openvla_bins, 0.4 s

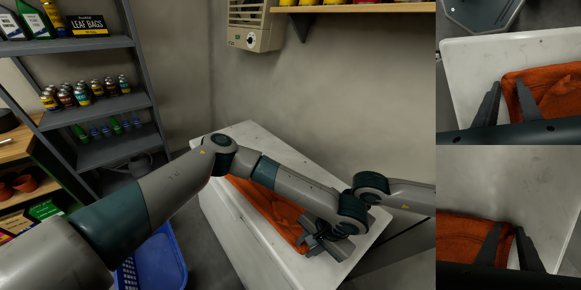R 399 306 591, -2 74 67, 56 57 -61, 30. L 295 352 537, -2 74 67, -57 -56 61, 30. Base. Head 9 40. Camera 631, 0 -76 -65

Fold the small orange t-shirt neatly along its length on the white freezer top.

126 126 131 127 129 127 34 125 125 131 129 128 128 36 128 128 128 128 128
